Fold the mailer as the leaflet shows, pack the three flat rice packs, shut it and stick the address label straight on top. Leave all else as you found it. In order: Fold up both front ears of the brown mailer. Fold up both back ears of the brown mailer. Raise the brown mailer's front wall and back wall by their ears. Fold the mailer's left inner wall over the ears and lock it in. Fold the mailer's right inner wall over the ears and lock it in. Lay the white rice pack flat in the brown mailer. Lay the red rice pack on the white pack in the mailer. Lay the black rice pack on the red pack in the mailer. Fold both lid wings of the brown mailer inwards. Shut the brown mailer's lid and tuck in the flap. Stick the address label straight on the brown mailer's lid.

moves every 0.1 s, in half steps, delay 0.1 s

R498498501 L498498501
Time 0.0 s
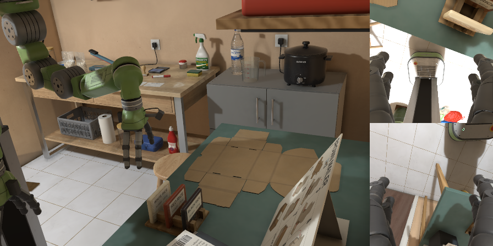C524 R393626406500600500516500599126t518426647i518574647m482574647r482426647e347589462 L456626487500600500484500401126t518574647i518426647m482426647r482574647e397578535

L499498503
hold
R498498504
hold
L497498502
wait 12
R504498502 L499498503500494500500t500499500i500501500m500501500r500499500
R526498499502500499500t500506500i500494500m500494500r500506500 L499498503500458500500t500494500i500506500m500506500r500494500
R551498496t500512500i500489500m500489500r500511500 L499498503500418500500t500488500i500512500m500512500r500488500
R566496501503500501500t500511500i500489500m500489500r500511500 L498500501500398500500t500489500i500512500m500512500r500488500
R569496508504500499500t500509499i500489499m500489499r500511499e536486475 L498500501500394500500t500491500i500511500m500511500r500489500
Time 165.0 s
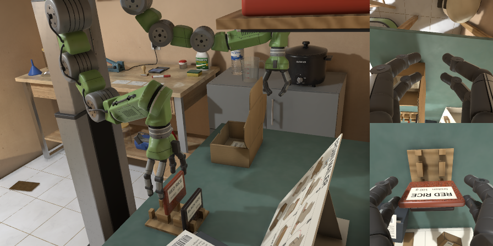C524 R478633460501600500549500587103t519441646i518559647m482561646r482438646e428593515 L586625593492598484591500458032t518524647i518476646m482476647r482524647e515567616

R548448562497498495500r500507501
R562474576498498496500
R569492584501498496500m500493501
R570500585500498497500r500508501
R570500585498498496500m500493502
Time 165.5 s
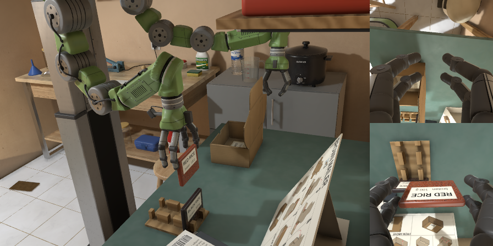C524 R490622475505600497548500588103t519441646i518559647m482561646r482439646e431590520 L586625593492598484591500458032t518524647i518476646m482476647r482524647e515567616

R567500585499498494500m500492502r500508502
R563498587499496492500
R561498590499496492500r500508502
R560498592498498490500m500491501r500509501
R557498592496498489500
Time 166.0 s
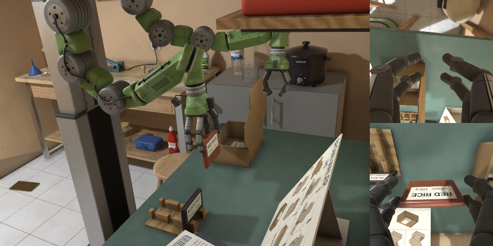C524 R507622494509600495546500589103t519441646i518559647m482561646r482439647e437593526 L587625593492598484591500458032t518524647i518476646m482476647r482524647e515568616

R553500594496498489500
R549500596496498489500r500510501
R545498598494498488500m500490501
R543498599494498485500
R542498601495496483500
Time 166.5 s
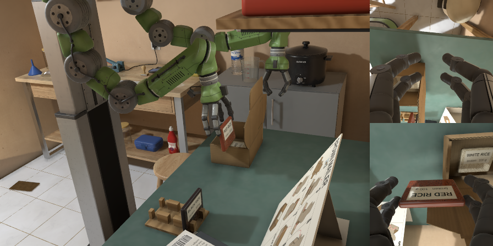C524 R522623519517598491545500589103t519441646i518559647m482561646r482439646e442595534 L587625593492598484591500458032t518524647i518476646m482476647r482524647e515568616

R540500600495496483500m500489502r500510501
R540504597494498485500r500511501
R541514592494498485500
R539534570494498488500
R532560536498498490500m500488501
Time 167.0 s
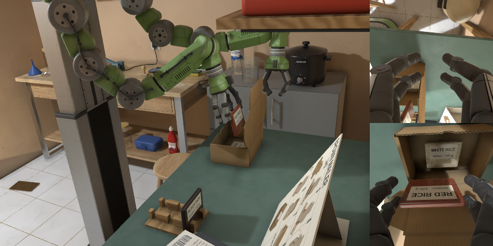C524 R535624547530594485543500590103t519441646i518559647m482561647r482440646e446596544 L587625593492598484591500458032t518524647i518476646m482476647r482524647e515568616

R528578507
R523586490m500487501r500511501
R513578487503500503500r500512502
R497562495505500509500
R479546504507500516500
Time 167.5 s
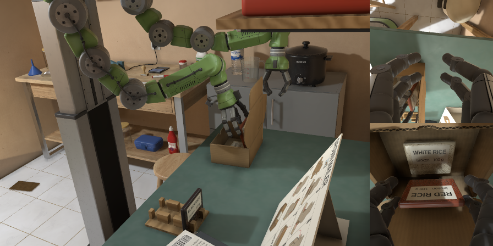C524 R542641551533593485542500591103t519441646i518559647m482560646r482439646e447597545 L587625593492598484591500458032t518524647i518476646m482476647r482524647e515568616

R466532511511500522500m500487502r500513502
R460534514513500528500r500514502
R463540511513500531500
R474544507515500530500r500514502
R481548505516500531500
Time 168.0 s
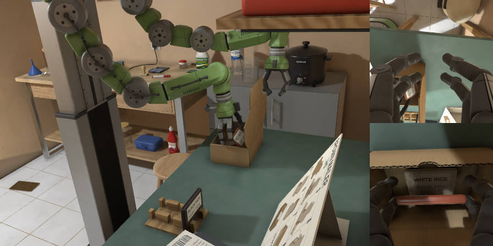C524 R536652554516598492542500591103t519441646i518559647m482561646r482439646e450595545 L586625593492598484591500458032t518524647i518476646m482476647r482524647e515568616

R487538503513500526500r500514502
R492516501m500486501
Rr500514501
Rm500485501r500515501
hold
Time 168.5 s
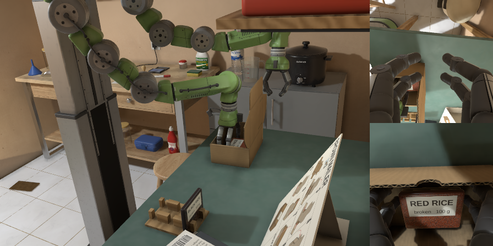C524 R532661555497600502542500591103t519441646i518559647m482561646r482439647e457592544 L587625593492598484591500458032t518524647i518476646m482476647r482524647e515568616

hold
hold
R498498496m500484502
hold
Rr500516502
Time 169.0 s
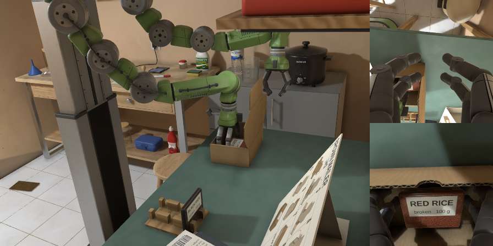C524 R532661555497600502542500591103t519441646i518559647m482561646r482440646e457592544 L587625593492598484591500458032t518524647i518476646m482476647r482524647e515568616

hold
Rm500483502
Rt500497500i500503500m500486503r500513502
Rt500491500i500509500m500493504r500506503
Rt500488501i500514500m500500505r500499505
Rt500492501m500503504r500496504
Rt500495500m500505502r500495502
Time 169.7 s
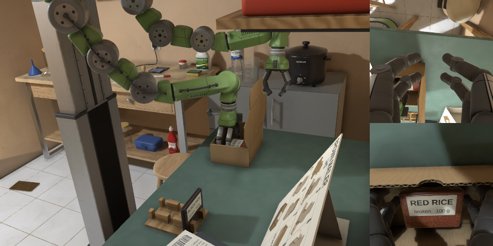C524 R532661555497600502542500591120t519432647i518568647m482562649r482438648e457592544 L587625593492598484591500458032t518524647i518476646m482476647r482524647e515568616

Rt500497499m500508498r500492498
Rm500508497r500492497
Rm500507497r500493497
Rm500505497
hold
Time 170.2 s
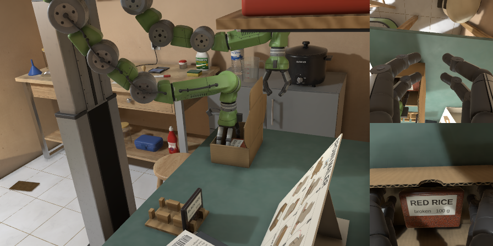C524 R532661555497600502542500591126t519426646i518574647m482571648r482428648e457592544 L587625593492598484591500458032t518524647i518476646m482476647r482524647e515568616

Rr500499499
hold
R497492500
R497466500
R497434500
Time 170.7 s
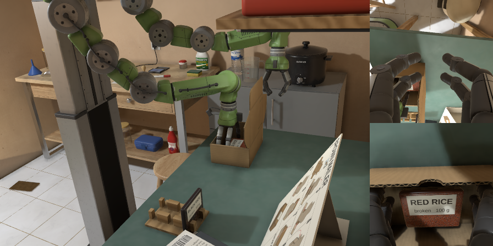C524 R532660555497600502542500591126t519426646i518574647m482574646r482426647e457592544 L587625593492598484591500458032t518524647i518476646m482476647r482524647e515568616

R497406497
R495396493
R488406470
R480428442
R469460414499502502500
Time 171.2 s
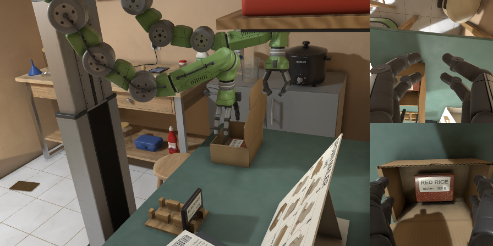C524 R531638551498600502542499591126t519426646i518574647m482574646r482426647e457590543 L587625593492598484591500458032t518524647i518476646m482476647r482524647e515568616

R465484397
R461498389500502500500
R460498388500502500500
R458498389
R460498391497502500500
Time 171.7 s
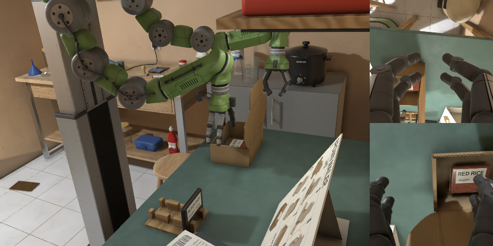C524 R523634528498600502544499590126t519426646i518574647m482574646r482426647e450592534 L587625593492598484591500458032t518524647i518476646m482476647r482524647e515568616

R459500392
R456500392497504500500
R453498393
R452498394
R452498394498502499500
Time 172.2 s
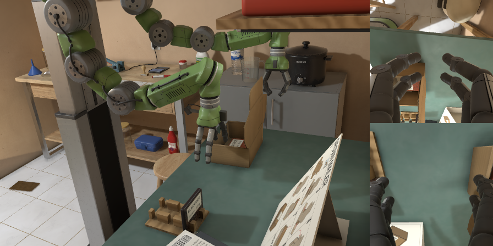C524 R513634500499600501546500589126t519426646i518574647m482574646r482426647e444593525 L587625593492598484591500458032t518524647i518476646m482476647r482524647e515568616

R449498397
R448498396498502499500
R446498398
R446498398498504499500
R447500400
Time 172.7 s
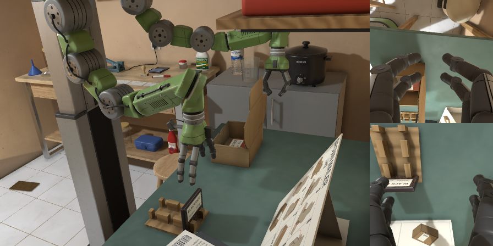C524 R500634473500600501547499588126t519426646i518574647m482574646r482426647e439592515 L586625593492598484591500458032t518524647i518476646m482476647r482524647e515568616

R452506410
R459516426
R475512454497502500500
hold
hold
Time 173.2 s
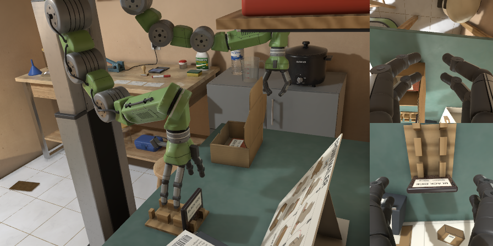C524 R490636452500600501549499587126t519426646i518574647m482574646r482426647e437591506 L586625593492598484591500458032t518524647i518476646m482476647r482524647e515568616

hold
hold
hold
R497498503
hold
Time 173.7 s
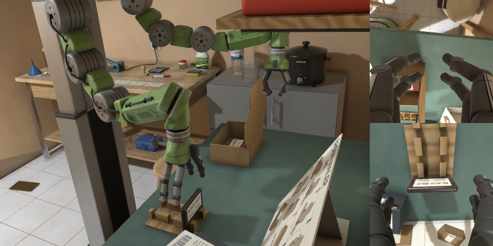C524 R490636452500600500549500587126t519426646i518574647m482574646r482426647e437591507 L586625593492598484591500458032t518524647i518476646m482476647r482524647e515568616

R499498504
hold
hold
R499522502t500504500i500497500m500497500r500503500
R499546502t500509500i500492500m500491500r500508500
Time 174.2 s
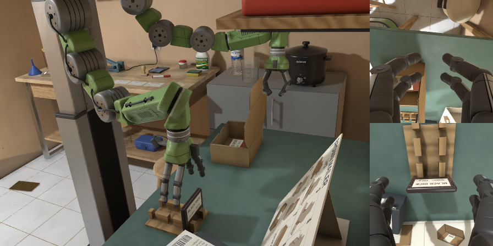C524 R490636453500600500549500587126t519426646i518574647m482574646r482426647e437591507 L586625593492598484591500458032t518524647i518476646m482476647r482524647e515568616

R497556503t500513500i500489500m500488500r500512500
R497546500t500510500i500489499m500489500r500511500
R497528500t500501501i500497501m500497501r500503501
Rt500502502i500493502m500493502r500507502
Rt500506502i500490503m500487503r500512503
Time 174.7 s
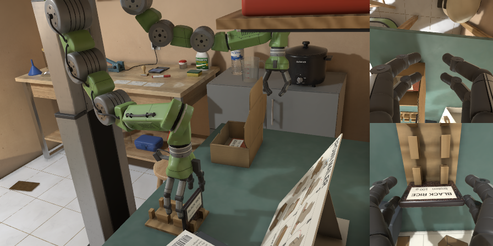C524 R490647453500600500549500587108t519438647i518562647m482562647r482437647e436594508 L586625593492598484591500458032t518524647i518476646m482476647r482524647e515568616

Ri500489502
Rt500507500i500491500m500486501r500514501
Ri500494500
Ri500497500
hold
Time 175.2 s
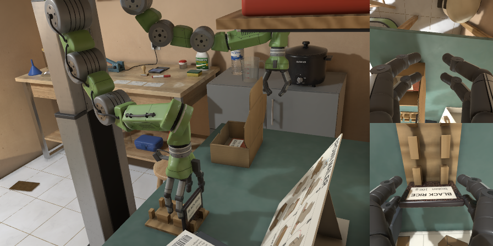C524 R490648453500600500549500587085t519447648i518548649m482560647r482439647e436594508 L586625593492598484591500458032t518524647i518476646m482476647r482524647e515568616

Rt500493498i500511497m500499499r500502499
hold
hold
Rm500497500r500503500
Rr500504500
Rm500496500
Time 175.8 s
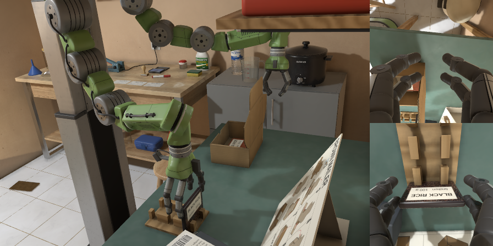C524 R490648453500600500549500587103t519440646i518559646m482562646r482438646e436594508 L586625593492598484591500458032t518524647i518476646m482476647r482524647e515568616

hold
R497498500m500495500r500505500
Rm500495501r500505501
hold
Rm500494501r500506501
Rm500494501r500506501
R499478502m500493501
R499446502m500493502r500507502
R500414500498498499500
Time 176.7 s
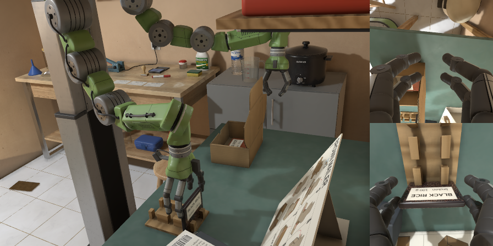C524 R490646453500600500549500587103t519440646i518559646m482561646r482439646e436594508 L586625593492598484591500458032t518524647i518476646m482476647r482524647e515568616

R499398502498498496500m500493502
R506404521498500496500m500492502r500508502
R521424550497500495500
R537452579498498496500
R544476595498498496500m500491501r500509501
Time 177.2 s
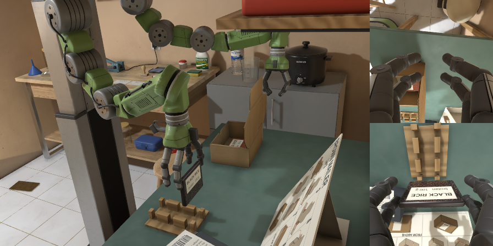C524 R492625457503600498548500587103t519440646i518559646m482561647r482439647e437589509 L586625593492598484591500458032t518524647i518476646m482476647r482524647e515568616

R551492603498498496500
R550500604499498494500
R548500603499496494500r500509501
R546500602499498494500m500490501r500510501
R546500602499498494500
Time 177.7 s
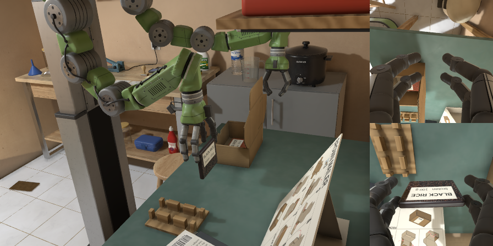C524 R503622480507600496547500588103t519440646i518559646m482561647r482439647e439592520 L587625593492598484591500458032t518524647i518476646m482476647r482524647e515567616

R546500602498498493500
R545498603498496490500
R547498605496496489500m500489501r500511501
R545498603496498486500
R542498604496498486500
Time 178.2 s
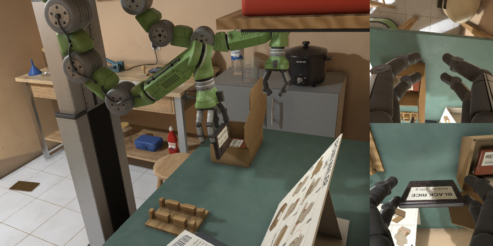C524 R517623509513599493545500589103t519440646i518559646m482561647r482439647e441595530 L587625593492598484591500458032t518524647i518476646m482476647r482524647e515568616

R540500604496498486500
R542498604494496485500m500488501r500512501
R542500604493496484500
R542498604494498482500
R541512592494498485500
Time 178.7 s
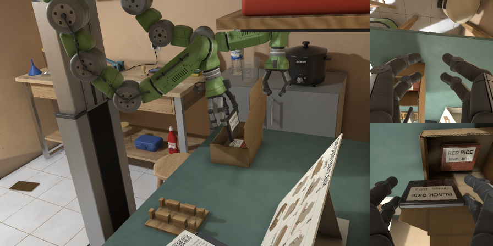C524 R529623536525596487543501590103t519440646i518559646m482561646r482439646e444597540 L587625593492598484591500458032t518524647i518476646m482476647r482524647e515568616

R541536574497498487500r500513501
R537562543498498490500m500487501
R531578510
R518580494502500501500
R505568491505500507500
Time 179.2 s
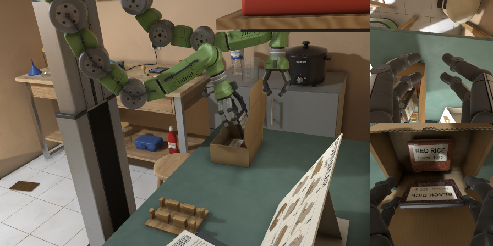C524 R540632552534593484542501591103t519440646i518559646m482561646r482440646e446597546 L587625593492598484591500458032t518524647i518476646m482476647r482524647e515568616

R486552499509500515500m500486501r500514501
R468536508511500522500m500486502r500514502
R460532514513500528500
R460540514515500533500m500486502
R471542510516500531500r500515502
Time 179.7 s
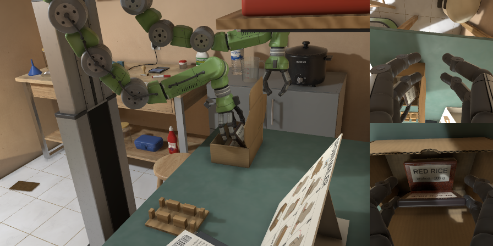C524 R536647553519598491542500591103t519440646i518559646m482561646r482439646e449596545 L586625593492598484591500458032t518524647i518476646m482476647r482524647e515568616

R478550505516498531500m500485502
R486540501511500524500
R493518499506500512500
R494502501502500504500m500484502r500515502
hold
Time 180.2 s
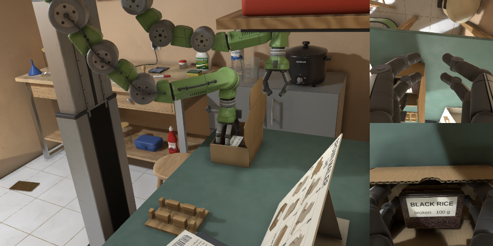C524 R532658555497600501542500591103t519440646i518559646m482561646r482440646e456592544 L587625593492598484591500458032t518524647i518476646m482476647r482524647e515568616

R496496499r500516502
hold
R498498499m500484502
Rt500496500i500504500m500488503r500512502
Rt500491500i500510500m500494504r500505504
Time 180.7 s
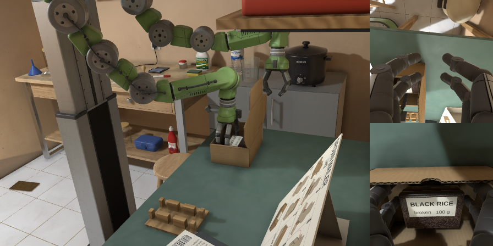C524 R531657555497600501542500591103t519440646i518559646m482561646r482440646e456592544 L587625593492598484591500458032t518524647i518476646m482476647r482524647e515568616

Rt500489501i500514500m500500505r500499505
Rt500493501m500503504r500496504
Rt500496500m500506502r500495501
Rt500497499m500508498r500492498
Rm500508496r500492496
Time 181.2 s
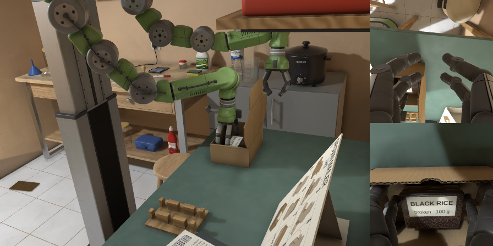C524 R531657555497600501542500591126t519429647i518574646m482565651r482435651e456592544 L587625593492598484591500458032t518524647i518476646m482476647r482524647e515568616

Rt500498500r500493497
Rm500505497
hold
Rr500499499
hold
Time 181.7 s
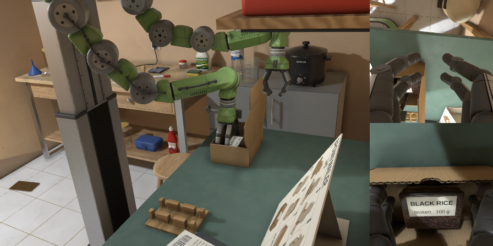C524 R531657555497600501542500591126t519426647i518574646m482573647r482427647e456592544 L587625593492598484591500458032t518524647i518476646m482476647r482524647e515568616

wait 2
R498492499
R498472499
R496448499
R496426499
R497424500
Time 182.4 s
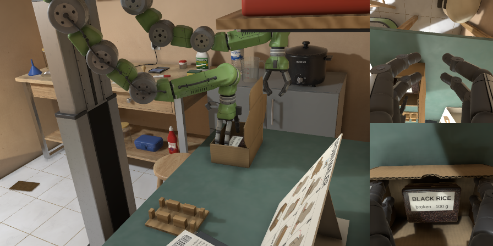C524 R531652555497600502542500591126t519426647i518574646m482574646r482426646e456592544 L587625593492598484591500458032t518524647i518476646m482476647r482524647e515568616

R497452500
R498482499
hold
R498498499
R493490489t500504500i500495500m500495500r500504500
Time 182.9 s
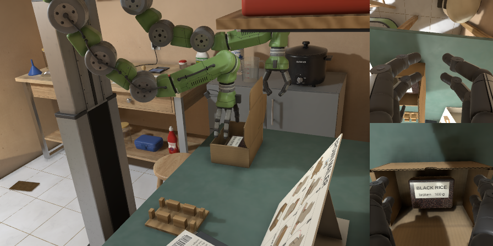C524 R531642555497600501542500591126t519426647i518574646m482574646r482426646e457591544 L587625593492598484591500458032t518524647i518476646m482476647r482524647e515568616

R480466464t500510500i500490500m500490500r500510500
R469448436501494498500t500512500i500488500m500488500r500512500
R465450426501484498500t500510500i500488500m500488500r500512500
R469464426501474496500t500507500i500488500m500488500r500512500
R476478437501468496500t500505500i500488500m500488500r500512500
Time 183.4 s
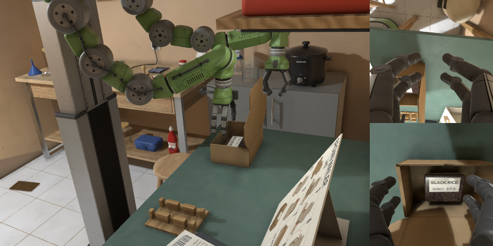C524 R528635547498600502539499592110t519437647i518563647m482563647r482437647e453592540 L587625593492598484591500458032t518524647i518476646m482476647r482524647e515568616

R481486447500464497500t500505500i500488500m500488500r500512500
R485490452500464497500t500506500i500488500m500488500r500512500
R485492452501464496500t500508500i500488500m500488500r500512500
R484494453501466496500t500509500i500488500m500488500r500512500
R484494453501464496500t500509500i500488500m500488500r500512500
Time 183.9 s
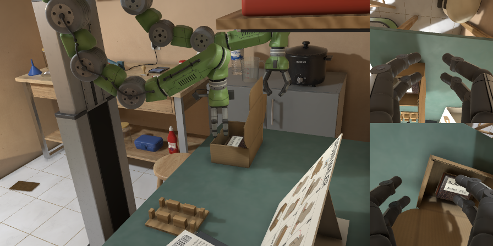C524 R523631531501600503507497600080t519448647i518544647m482544647r482456647e448592535 L587625593492598484591500458032t518524647i518476646m482476647r482524647e515567616

R484494453501464496500t500509500i500488500m500488500r500512500
R485494455502464494500t500509500i500488500m500488500r500512500
R485494455502466494500t500510500i500495500m500495500r500505500
R485494455501466496500t500512500i500495500m500495500r500505500
R486492453501466496500t500512500i500497500m500497500r500503500
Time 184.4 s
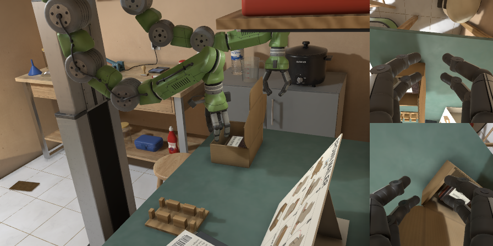C524 R519629519505600506476495597049t519462647i518527647m482527647r482473647e445592530 L586625593492598484591500458032t518524647i518476646m482476647r482524647e515568616

R488494454501464496500t500502499r500503499
R491494454501464496500t500504498i500491498m500491498r500509498
R495492455501464496500t500505500i500499500m500499500r500501500
R501492454501466496500t500505500i500497499m500497499r500503500
R508492458502466494500t500507499i500494498m500493498r500506498
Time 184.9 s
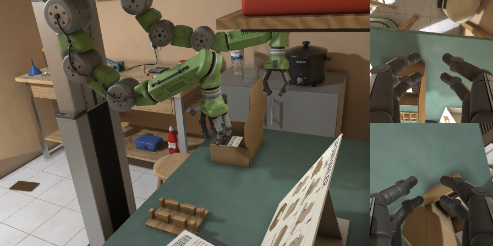C524 R517628509506599509449496586034t519471646i518522646m482522646r482478646e444590525 L587625593492598484591500458032t518524647i518476646m482476647r482524647e515568616

R518492458502466494500t500501500i500502500m500502500r500498500
R530494460501466496500m500504501
R541492461501466496500i500505502
R549492465501468496500i500503501r500497501
R556492468501470493500
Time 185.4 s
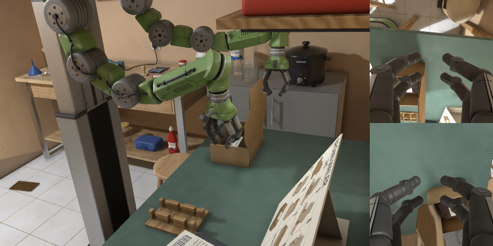C524 R524627497506599513423497564030t519476646i518523646m482523646r482477646e451585519 L586625593492598484591500458032t518524647i518476646m482476647r482524647e515568616

R558492472501472493500 L497496497
R557490477501474496500e553442476 L494494488e504498498
R551488487501480496500 L492490478e503498487
R537486505500488497500 L492490475501500498500e503496484
R522488518 L492490478
